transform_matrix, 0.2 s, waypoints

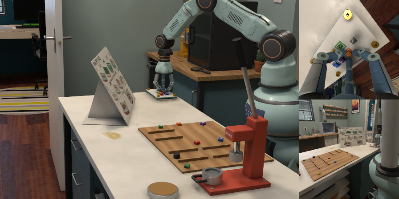R 290 -511 35, 0 0 -100, -98 -22 0, 20, tips 0 -18 146, 15 9 147, -16 10 147. Base. Camera 1094 1587 590, -32 -91 -26, -95 32 2
matrix: 0.217 -0.976 -0.003 0.290 -0.976 -0.217 0.000 -0.511 -0.001 0.003 -1.000 0.035; gripper: 0.020; thumb: 0.000 -0.018 0.146; index: 0.015 0.009 0.147; middle: -0.016 0.010 0.147
base: 0.000 0.000 0.000

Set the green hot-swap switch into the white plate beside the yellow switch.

gripper: 0.021; thumb: 0.000 -0.017 0.146; index: 0.015 0.010 0.147; middle: -0.015 0.010 0.147
